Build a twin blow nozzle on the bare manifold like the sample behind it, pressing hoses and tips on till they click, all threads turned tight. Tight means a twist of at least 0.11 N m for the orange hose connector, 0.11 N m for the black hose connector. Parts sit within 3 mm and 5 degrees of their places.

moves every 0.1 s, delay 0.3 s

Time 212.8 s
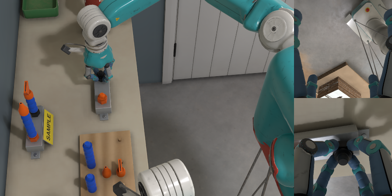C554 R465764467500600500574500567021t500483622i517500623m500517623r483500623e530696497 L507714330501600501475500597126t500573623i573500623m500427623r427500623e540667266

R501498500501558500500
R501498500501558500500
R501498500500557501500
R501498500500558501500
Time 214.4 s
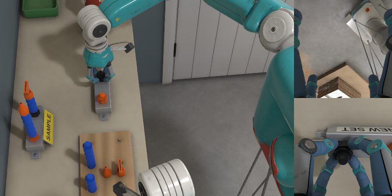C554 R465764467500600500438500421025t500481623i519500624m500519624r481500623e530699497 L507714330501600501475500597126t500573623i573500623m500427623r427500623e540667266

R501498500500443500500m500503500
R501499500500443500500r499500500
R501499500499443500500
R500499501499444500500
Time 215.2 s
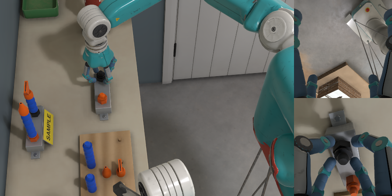C554 R465764467500600499561500420034t500476623i524500623m500524623r476500623e530697497 L507714330501600501475500597126t500573623i573500623m500427623r427500623e540667266

R501498500500443500500
R501498500500443500500
R501499500500443500500
R501499500500443500500
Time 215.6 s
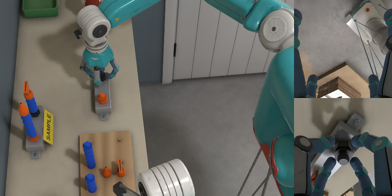C554 R465764467500600500600500503034t500476623i524500623m500524623r476500623e530697497 L507714330501600501475500597126t500573623i573500623m500427623r427500623e540667266

R501499500499443500500
R501498500499443500500
R501498501500443500500
R500499500500443500500
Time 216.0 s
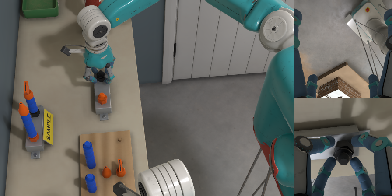C554 R465764467500600500563500577034t500476623i524500623m500524623r476500623e530696497 L507714330501600501475500597126t500573623i573500623m500427623r427500623e540667266

R500499500500443500500
R501499500500442500500t500504500i495500500m500495500r505500500
R501498500500442500500
R501498500500456500500t500504500i495500500r505500500
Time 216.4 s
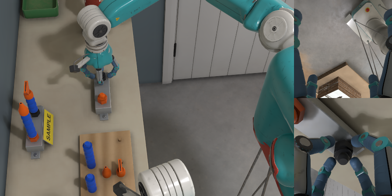C554 R465764467500600500495500600034t500476623i524500623m500524623r476500623e530696497 L507714330501600501475500597126t500573623i573500623m500427623r427500623e540667266

R501499500500478500500t500504500i495500500m500495500r505500500
Rt500504500i495500500m500495500r499500500
Rt500504500i497500500m500499500r499500500
Rt500502499i494500498m500495498r506500498
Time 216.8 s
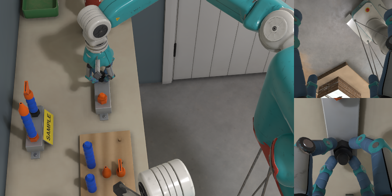C554 R465764467499600500423499564026t500480623i520500623m500520623r480500623e529695497 L507714330501600501475500597126t500573623i573500623m500427623r427500623e540667266

Rt500508496i486500493m500486493r516500494
Rt500511494i481500490m500481490r520500491
Rr518500491
R501499500i482500490
Ri481500490m500482491r518500491
Rt500511494m500481490
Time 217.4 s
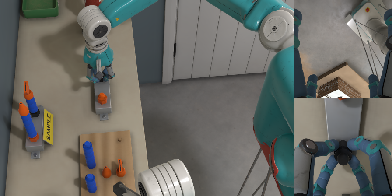C554 R465764467499600500422500563021t500483623i517500623m500518623r482500623e529695497 L507714330501600501475500597126t500573623i573500623m500427623r427500623e540667266

Ri481500489r519500490
R501499500500504500500t500512494i480500489
R501499500500523500500m500480489r520500490
R500499501500543500500i479500488m501479488r520500489
R500499501500552500500t500512493r521500488
R501499500500554500500t500513493m501479488
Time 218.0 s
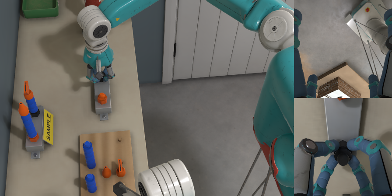C554 R465764467500600500423500563020t500484622i517500623m500517623r482500623e529695497 L507714330501600501475500597126t500573623i573500623m500427623r427500623e540667266

R501499500500555501500i478500487m501478488
R501499501500555501500m501478488r522500488
R501499501500555500500t500514492i476500486m501477487r523500487
R501499500500555500500m501477487
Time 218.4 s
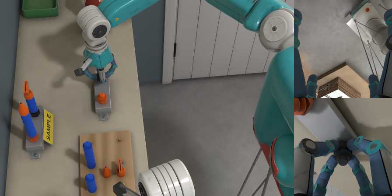C554 R465764467500600500484500599020t500484622i517500623m500517622r482500623e529696497 L507714330501600501475500597126t500573623i573500623m500427623r427500623e540667266

R501499500500555500500m501477487
R501499501500554500500
R501499501500554500500
R501499500501555500500
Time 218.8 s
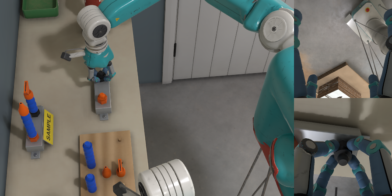C554 R465764467500600500552500585020t500484622i517500623m500517622r482500623e530697497 L507714330501600501475500597126t500573623i573500623m500427623r427500623e540667266

R501499500501555500500m501477487
R501499500500554500500m501477487
R501499500500555500500m501477487
R501499500500555500500m502477487
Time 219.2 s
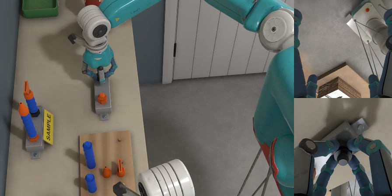C554 R465764467500600500599500511020t500484622i517500623m500517622r482500623e530697497 L507714330501600501475500597126t500573623i573500623m500427623r427500623e540667266

R501499500500555501500m502477487
R502499500501554500500m502477487
R501499500500550500500m502477487
R501499500500546500500m502477487e499497500
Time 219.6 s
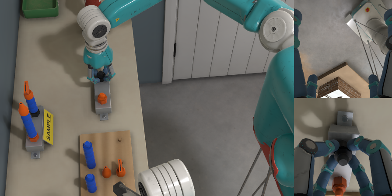C554 R465764467500600500583500444020t500484622i517500623m500517622r482500623e530698497 L507714330501600501475500597126t500573623i573500623m500427623r427500623e540667266

R501499500500539500500m502477487
R501499500500531500500m502477487
R501499500500523500500m502477487
R501499500500517500500m502477487
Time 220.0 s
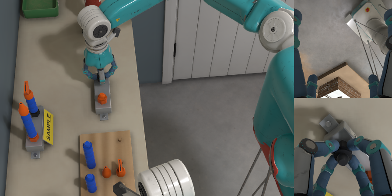C554 R465764467500600500520500402020t500484622i517500623m500517622r482500623e530698497 L507714330501600501475500597126t500573623i573500623m500427623r427500623e540667266

R501499500500509500500m502477487
Rm502477487
Rm502478487
R501499500500501500500m502478487
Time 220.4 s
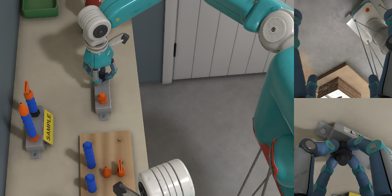C554 R465764467500600500479500402020t500484622i517500623m500517622r482500623e530698497 L507714330501600501475500597126t500573623i573500623m500427623r427500623e540667266

Rm502478487
Rt500511495i481500490m502483491r519500491
Rt500504498i493500497m501494497r507500497
R501500500t500499500i501500500m500501500r499500500
Rt500498500i502500500m500502500r498500500
R501499500t500497500i503500500m500503500r497500500
R501493499t500496500i504500500m500504500r497500500
R500483496500500500500t500493500i508500499m500507500r494500499
R499471487500499500500i506500500r495500500
R499464476500498500500
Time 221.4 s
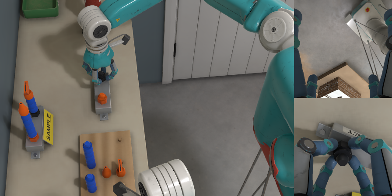C554 R465765467500600500474500403025t500481622i520500623m500519623r479500623e530698497 L507714330501600501475500597126t500573623i573500623m500427623r427500623e540667266

R498464462500497500500
R498468451500496500500t500499501
R498473444500496500500
R498479441500495500500
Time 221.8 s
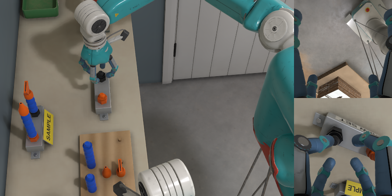C554 R465754461500600500475500403038t500474622i526500623m500525623r474500623e528694496 L507714330501600501475500597126t500573623i573500623m500427623r427500623e540667266

R498484439500495500500
R497487439500495500500
R497489440500496500500
R498492442500496500500
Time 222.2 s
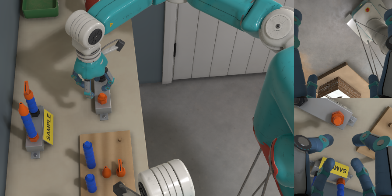C554 R464743438500600500482500402039t500473623i526500623m500526623r473500623e518695486 L507714330501600501475500597126t500573623i573500623m500427623r427500623e540667266

R499495449500497500500
R499497459500498500500
R500499473
R500500484499499501500
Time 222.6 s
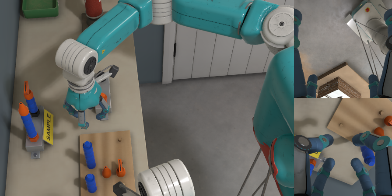C554 R462739412500600500488501401039t500473623i526500623m500526623r473500623e506697469 L507714330501600501475500597126t500573623i573500623m500427623r427500623e540667266

R501500493
hold
hold
hold
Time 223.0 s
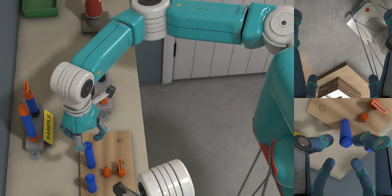C554 R461739400500600501490501400039t500473623i526500623m500526623r473500623e502697458 L507714330501600501475500597126t500573623i573500623m500427623r427500623e540667266

hold
hold
R500498500
hold
R501498500
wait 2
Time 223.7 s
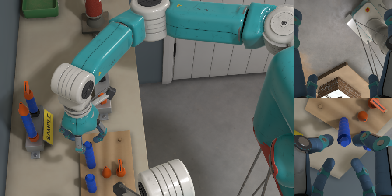C554 R461739399500600500491500400039t500473623i526500623m500526623r473500623e502697458 L507714330501600501475500597126t500573623i573500623m500427623r427500623e540667266

R502504501
R503512500
R503520500500500499500
R503525500
R502525500
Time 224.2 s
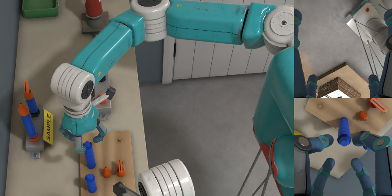C554 R461739399500600500491500400039t500473623i526500623m500526623r473500623e502698458 L507714330501600501475500597126t500573623i573500623m500427623r427500623e540667266

R502522500t500505500i496500500m500497501r505500500
R501515501i495500500m500496501
R501509501t500506500i495500500m500496500r506500500
Rt500506500i495500500m500494500r506500500
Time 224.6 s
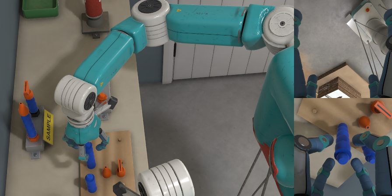C554 R462748399501600500491500400039t500473623i526500623m500526623r473500623e503703458 L507714330501600501475500597126t500573623i573500623m500427623r427500623e540667266

Rt500506500i495500500m500494500r506500500
Rt500506500i495500500m500494500r506500500
Rt500506500i494500500m500494500r506500500
Rt500504500i494500500m500494500r506500500
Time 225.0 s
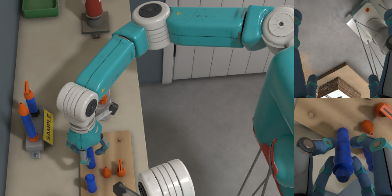C554 R462755399501600500491500400030t500479623i522500623m500523623r478500623e503705458 L507714330501600501475500597126t500573623i573500623m500427623r427500623e540667266

Rt500502499i498500499m500497499r503500499
R501498500t500510494i488500493m500486492r514500492
R501494500t500520487i473500482m500472481r528500481
R501487502t500529478i462500468m500461466r539500466
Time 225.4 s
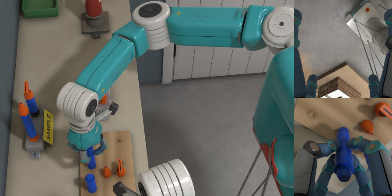C554 R462755399501600500491500400019t500485624i517500624m500518624r483500624e503705458 L507714330501600501475500597126t500573623i573500623m500427623r427500623e540667266

R501482509t500530476i461500464m500459463r540500462
R502480519i461500465r540500463
R504480533t500529477
R505481546
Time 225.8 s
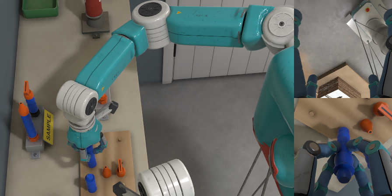C554 R462752399501600500491500400016t500487623i515500622m500516623r485500623e503704458 L507714330501600501475500597126t500573623i573500623m500427623r427500623e540667266

R506482554
R506484557
R506487555
R506490554501500500500
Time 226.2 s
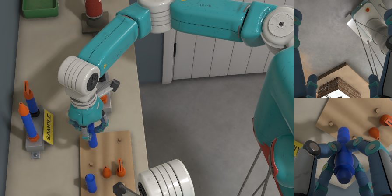C554 R463744412500600500491500400015t500487622i515500622m500516623r486500623e507699469 L507714330501600501475500597126t500573623i573500623m500427623r427500623e540667266

R505494547
R504497536
R503500523
R502502513
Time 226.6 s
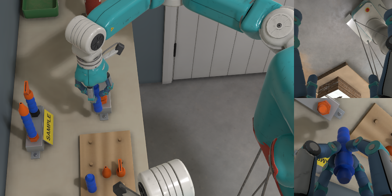C554 R466739436500600500491500400015t500487622i515500622m500516623r486500623e517693486 L507714330501600501475500597126t500573623i573500623m500427623r427500623e540667266

R501502506
R501500502
hold
hold
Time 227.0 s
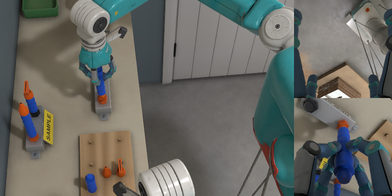C554 R467740447500600500491501400015t500487622i515500622m500516623r486500623e523691492 L507714330501600501475500597126t500573623i573500623m500427623r427500623e540667266

R501500499
R501501498499500501500
R501503499
R501504500
R500505500
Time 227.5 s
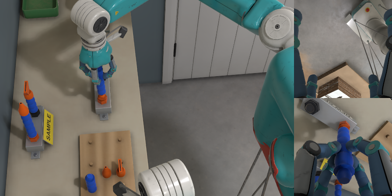C554 R467740448500600501491501400015t500487622i515500622m500516623r486500623e523691493 L507714330501600501475500597126t500573623i573500623m500427623r427500623e540667266

R500504500
R501504500
R502504500
R501504500
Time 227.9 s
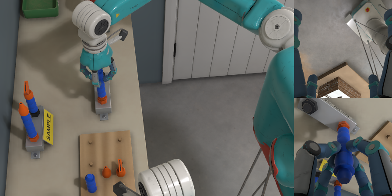C554 R467742447499600500491500400015t500487622i515500622m500516623r486500623e524692493 L507714330501600501475500597126t500573623i573500623m500427623r427500623e540667266

R501505500
R501505500
R501507500
R501509500
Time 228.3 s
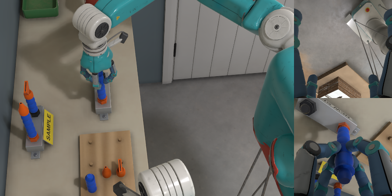C554 R467745447499600500491500400015t500487622i515500622m500516623r486500623e524693493 L507714330501600501475500597126t500573623i573500623m500427623r427500623e540667266

R501511500
R501513501
R501515501
R502518501
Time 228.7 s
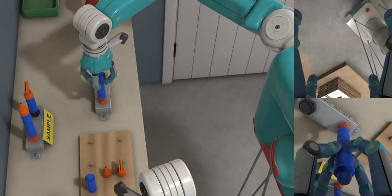C554 R467745447499600500491500400015t500487622i515500622m500516623r486500623e524693493 L507714330500600501475500597126t500573623i573500623m500427623r427500623e540667266

R502520501
R497499499499500500500
hold
hold
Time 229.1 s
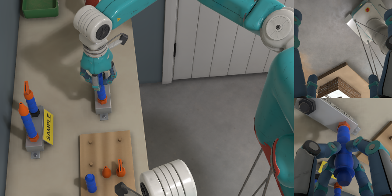C554 R467746447498600500491500400015t500487622i515500621m500515622r486500622e524693493 L507714330500600501475499597126t500573623i573500623m500427623r427500623e540667266

hold
hold
hold
R498498499
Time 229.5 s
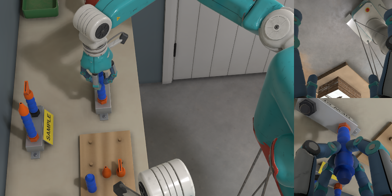C554 R467745447499600499491499400015t500487622i515500622m500516622r486500622e524693493 L507714330501600501475500597126t500573623i573500623m500427623r427500623e540667266

R498497499
hold
hold
hold
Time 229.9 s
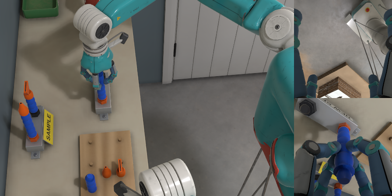C554 R467745447499600499491499400015t500487622i515500622m500516622r486500622e524693493 L507714330501600501475500597126t500573623i573500623m500427623r427500623e540667266

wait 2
Rt500516491i477500486m500476486r524500485
Rt500500501i499500500m500499500r501500500
R497498499t500499500i501500500m500501500r499500500
R498498499t500498499i502500499m500502499r498500499
R498492499t500497498i502500499m500503499r497500499
R499483499t500493500i506500500m500508500r491500500
R500469497t500490500i508500500r490500501
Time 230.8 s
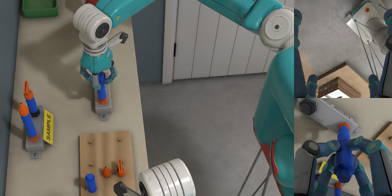C554 R467745447499600499491499400019t500485623i518500623m500517623r485500623e524693493 L507714330501600501475500597126t500573623i573500623m500427623r427500623e540667266

R501459493500499500500t500492501i508500500
R500460482i504500500m500503500
R499469469501498500500i501500500r498500500
R498483455501498500500i499500500
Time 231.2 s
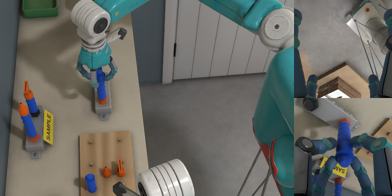C554 R466741447498600499491499400029t500479622i523500623m500522623r480500623e523690493 L507714330501600501475500597126t500573623i573500623m500427623r427500623e540667266

R498497445500498500500
R498509442500498500500
R498515442500498499500
R499520443500498500500
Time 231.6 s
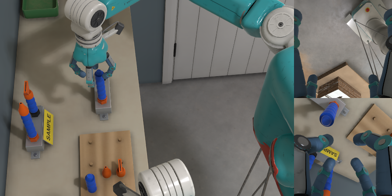C554 R465725434498600500493500400039t500473623i528500623m500526623r474500623e516688485 L507714330501600501475500597126t500573623i573500623m500427623r427500623e540667266

R499524445500498500500
R499527447500498500500
R499527450499498500500
R499524458
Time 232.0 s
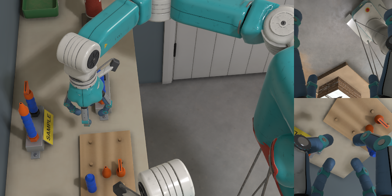C554 R464732409499600500496500400039t500473623i527500623m500526623r474500623e505693467 L507714330501600501475500597126t500573623i573500623m500427623r427500623e540667266

R500520468500499501500
R500514479
R501508487
R501503495
